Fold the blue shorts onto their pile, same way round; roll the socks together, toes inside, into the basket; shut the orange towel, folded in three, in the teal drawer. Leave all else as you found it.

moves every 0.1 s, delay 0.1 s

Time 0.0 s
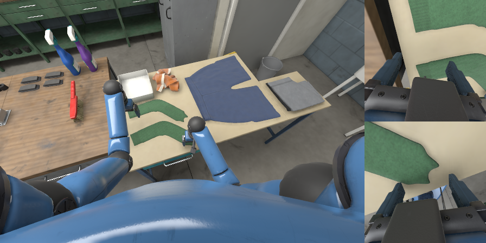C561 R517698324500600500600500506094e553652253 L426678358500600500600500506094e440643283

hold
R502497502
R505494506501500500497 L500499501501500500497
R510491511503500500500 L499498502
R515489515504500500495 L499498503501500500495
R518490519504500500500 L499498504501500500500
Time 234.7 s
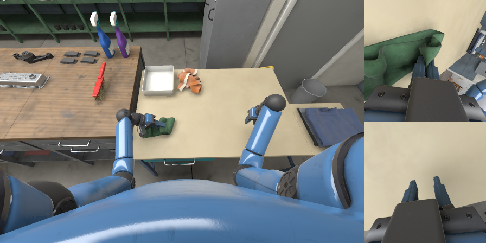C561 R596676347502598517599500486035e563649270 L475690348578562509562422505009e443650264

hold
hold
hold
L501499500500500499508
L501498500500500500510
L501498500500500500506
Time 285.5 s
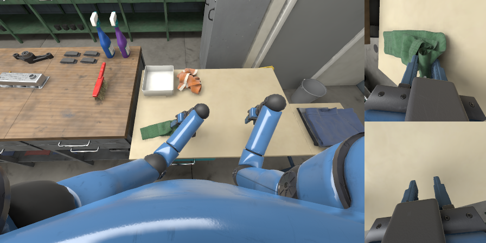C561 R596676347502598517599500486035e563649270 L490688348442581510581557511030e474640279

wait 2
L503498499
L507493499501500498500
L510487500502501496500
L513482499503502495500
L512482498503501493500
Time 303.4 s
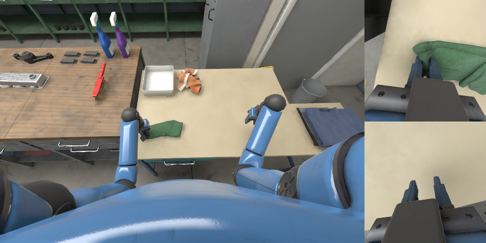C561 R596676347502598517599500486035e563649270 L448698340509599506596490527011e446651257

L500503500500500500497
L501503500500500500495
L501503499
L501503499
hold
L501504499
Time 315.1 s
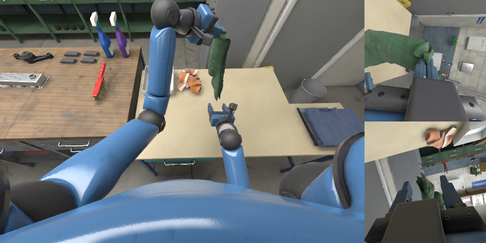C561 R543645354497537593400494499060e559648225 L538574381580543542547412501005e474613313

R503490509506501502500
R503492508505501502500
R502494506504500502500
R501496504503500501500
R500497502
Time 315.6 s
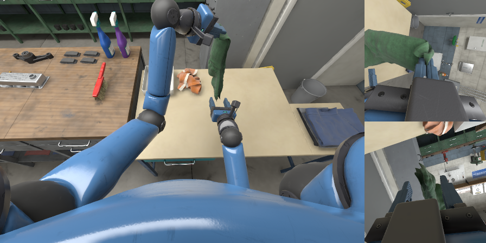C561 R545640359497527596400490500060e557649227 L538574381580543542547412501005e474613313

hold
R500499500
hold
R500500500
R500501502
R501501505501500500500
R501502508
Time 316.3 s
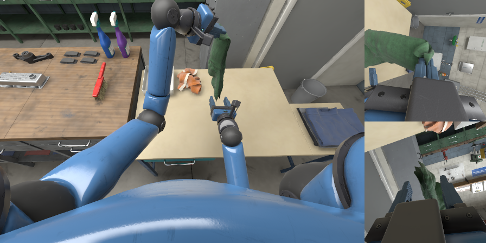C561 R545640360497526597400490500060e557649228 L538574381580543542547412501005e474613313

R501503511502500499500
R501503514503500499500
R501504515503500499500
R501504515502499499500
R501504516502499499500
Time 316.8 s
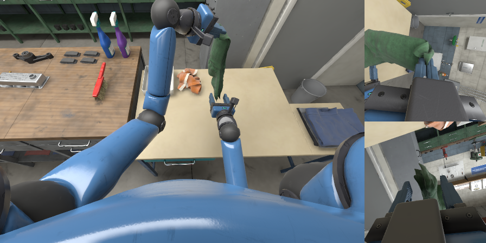C561 R546641366498522598400492499060e556650233 L538574381580543542547412501005e474613313

R502504514503500500500
R502503512
R501502508501500499500
R500501506501500499500
hold
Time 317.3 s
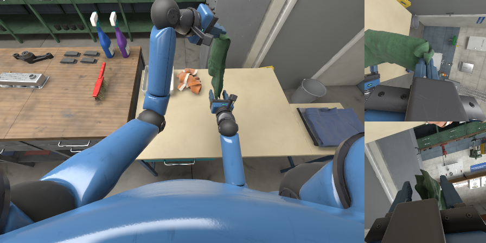C561 R546643374497518598400493498060e555651238 L538574381580543542547412501005e474613313

hold
R500499499500500500491
hold
hold
R500500500
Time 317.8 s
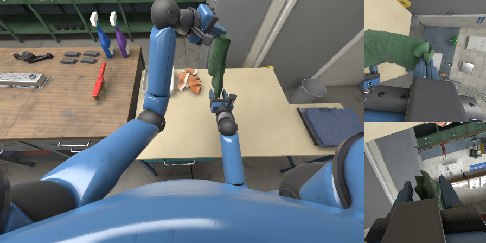C561 R546643375497518598400493498051e555651239 L538574381580543542547412501005e474613313

R500500500500500500490
hold
R500500500500500500490
hold
R500499500500500500490
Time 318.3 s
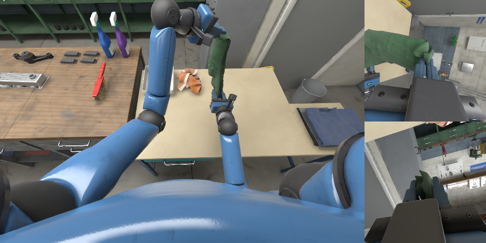C561 R547644375497518598400493498031e555651239 L538574381580543542547412501005e474613313

hold
hold
R500500499500500500489
hold
hold
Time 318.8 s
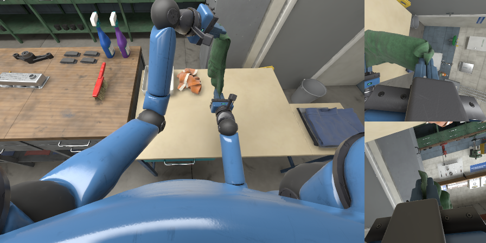C561 R547644374497518598400493498010e555651239 L538574381580543542547412501005e474613313

R500499500501500500495
R500500500500500500495
hold
hold
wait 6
R499498500501500501500 L495500499
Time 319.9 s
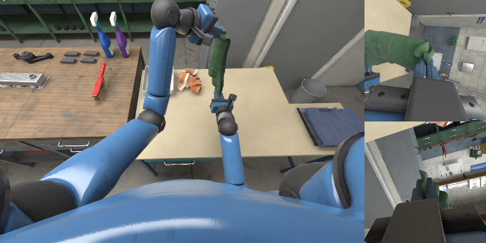C561 R547644375497518598400493498008e555651239 L538574381580543542547412501005e474613313

L489501498
R499497500500500502500 L483501498
R499496499500500504500 L478502498
R499495499500501504500 L474504497
R499495500500501505500 L471506496
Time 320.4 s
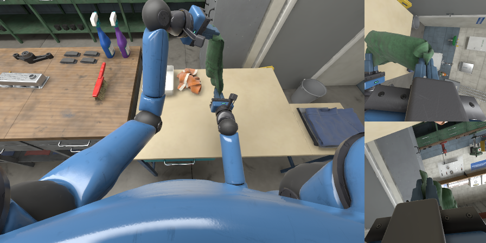C561 R546642375497517598401489499008e555651239 L531575381580543542547412501005e470615313

R499494500501501505500 L471508496
R499494500501501505500 L472509497
R499494500500501505500 L474510497
R499494500500501505500 L475510496
R499494500500500505500 L475511496499501499500
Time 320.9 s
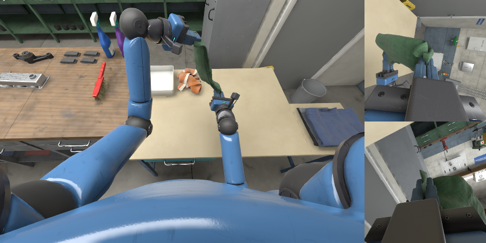C561 R546639375497516599402480501008e555651240 L515579379580543542547412501005e460621311

R499494500501500505500 L475513496
R499494500501501506500 L475516496499501500500
R499494499500501506500 L476518496499502500500
R499493499500501506500 L477519496
R499493500500501506500 L478521496499501500500
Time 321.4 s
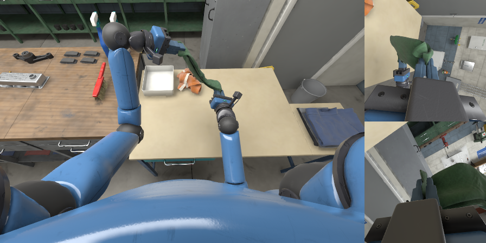C561 R545636374497515599405470501008e555651240 L501587377581543540547412502005e451627307

R499493500500501505500 L481523497499501500500
R499494500501501505500 L484524497499502500500
R499494500501501506500 L486524496
R499493500500501506500 L488525496500501500500
R498493499500501506500 L490526497500501500500
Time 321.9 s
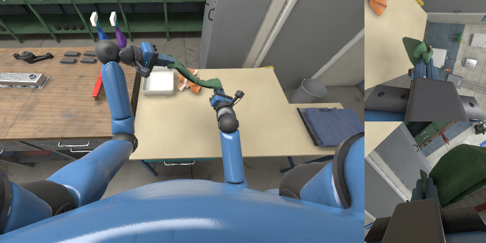C561 R545633375497514599409460503008e555651241 L491600375582544537547412502005e445633299

R498493499500501507500 L491528497499501500500
R499493500500501507500 L491529497499501500500
R499493500500500506500 L493529497499501500500
R499494500500500506500 L496529498499501500500
R499493500501501506500 L498529498500501500500
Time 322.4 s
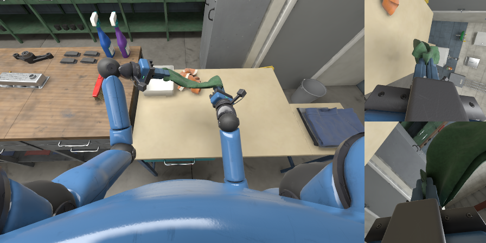C561 R544629374497514599414449504008e555652243 L486616373583544535547412502005e443639290

R499492500501501507500 L501528497500501499500
R499492499500501507500 L504527497499501498500
R499492499500501507500 L508527498
R499493500500501507500 L511526498500501499500
R499493500501501506500 L512524499500501499500
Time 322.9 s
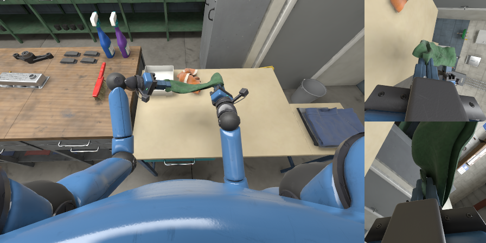C561 R543625374497513599422438505008e555652244 L487632372584543533545411502005e444644282

R499494500501501505500 L512521499499501499500
R499496500500500504500 L509515499499501499500
R499497500500500503500 L506510499
L504505499
hold
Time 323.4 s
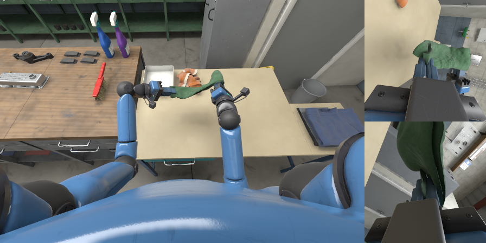C561 R543622374497512599427431506008e555652245 L493642372585542531544410502005e445645279

hold
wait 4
R500499499500500502500 L501502500500500499500
R500498499500501504500 L504504500
R500498500499501506500 L507507500500501499500
R500498500499501508500 L508510501
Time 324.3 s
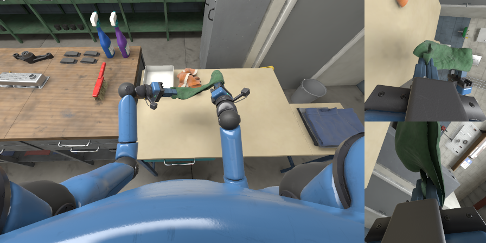C561 R543622374497512599430429506008e555652245 L494644372585542531543410502005e446645278

R500498500500501510500 L510512501500501499500
R500497500500501511500 L512513501500501498500
R500497500499502511500 L513512501
R500497500499502511500 L514511501500501499500
R500497500500501512500 L514510500500501498500
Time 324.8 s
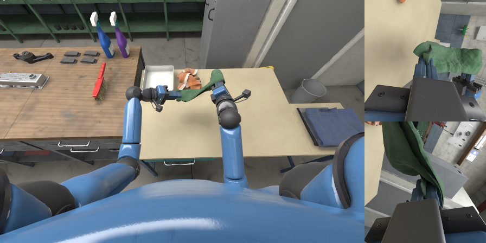C561 R543621374497512599444418509008e555652246 L500650372587540529541409501005e447646278

R500497500500501512500 L515509500
R500497500499502511500 L515508500500500499500
R500497499499502511500 L516507500500501499500
R500497499500501511500 L516507501500501498500
R500498500500501511500 L517507501
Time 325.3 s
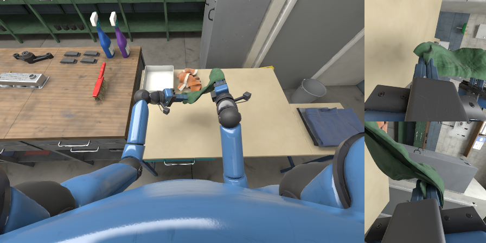C561 R543620374498513599464408511008e554652247 L509655373588538528539408501005e449646278

R500498500500501510500 L516506500500500499500
R500498500500501509500 L514504500500500499500
R500498500499501507500 L510502500
R500499499499501504500 L507501500500500499500
R500499499500500502500
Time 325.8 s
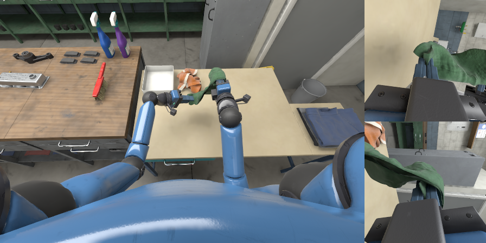C561 R543619375497513599481403512008e554652248 L516658373589536527537407500005e452645278

R500500500
hold
L500500500
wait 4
L500500499500500500510
L500500499500500500506
hold
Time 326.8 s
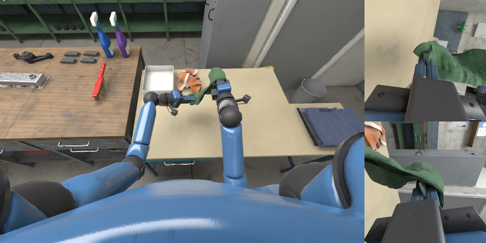C561 R543619374497513599482402512008e554652248 L517659373589536527537407500005e452645278

hold
L500499500500500500512
hold
hold
L500500500
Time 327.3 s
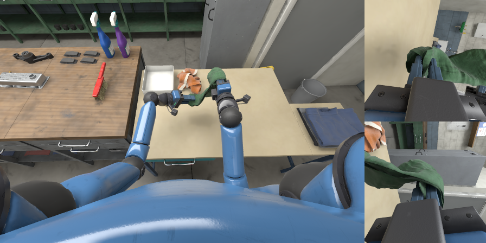C561 R543619374497513599482402512008e554652248 L518659373589536527537407501023e452645278

L500500500500500500511
hold
L500500500500500500503
L497499500
L492497499500500500506
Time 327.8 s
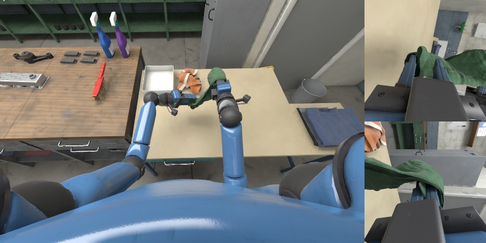C561 R543619374497513599482402512008e554652248 L517659373589536527537407501038e452645278

L486495499
L481492499500500500508
L477490499
L474489499500500501507
L474488500501498504500
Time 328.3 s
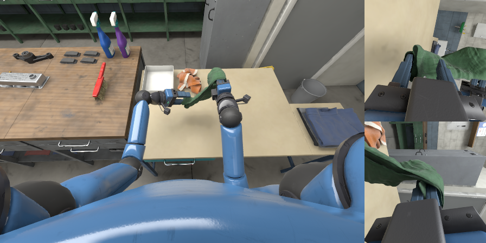C561 R543619374497513599482402512008e554652248 L508655372589536527537407501058e449645278

L474487502502496507508
L475487502502495509500
L476487503502495509506
L479488503502496508500
L482488504501496508500
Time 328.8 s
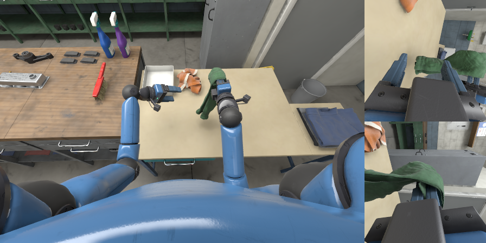C561 R543619375497513599482402512008e554652248 L493648374581547535550413501073e446646277

L486490503501497506500
L490492502501498504500
L495496501
L499498501500500501503
L500500500
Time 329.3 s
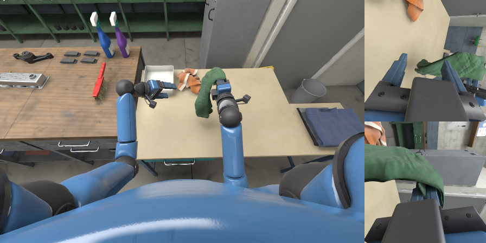C561 R543619374497513599482402512008e554652248 L488644375575553539557418502073e445645279

hold
hold
hold
hold
hold
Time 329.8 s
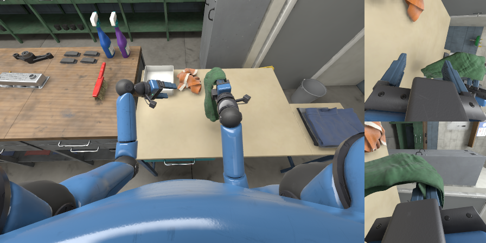C561 R543619374497513599482402512008e554652248 L488644375575553539557418502076e445645279

hold
hold
hold
hold
hold
